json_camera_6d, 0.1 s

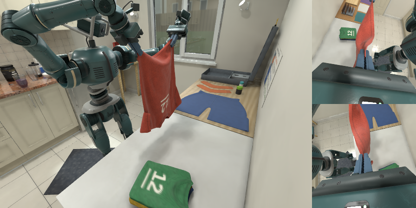R -72 -219 588, 38 43 82, 83 24 -51, 3. L 85 -335 785, -40 89 -22, -82 -25 51, 3. Base. Camera 1460, -3 -87 -49
{"right": {"position": [-0.072, -0.219, 0.588], "rotation": [0.415, -0.872, 0.261, 0.828, 0.242, -0.506], "gripper": 0.003}, "left": {"position": [0.085, -0.335, 0.785], "rotation": [-0.403, -0.389, -0.829, -0.822, -0.246, 0.515], "gripper": 0.003}, "base": [0.000, 0.000, 0.000]}

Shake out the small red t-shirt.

{"right": {"position": [-0.067, -0.215, 0.587], "rotation": [0.420, -0.870, 0.260, 0.828, 0.249, -0.503], "gripper": 0.006}, "left": {"position": [0.090, -0.331, 0.784], "rotation": [-0.398, -0.389, -0.831, -0.820, -0.254, 0.512], "gripper": 0.001}, "base": [0.000, 0.000, 0.000]}
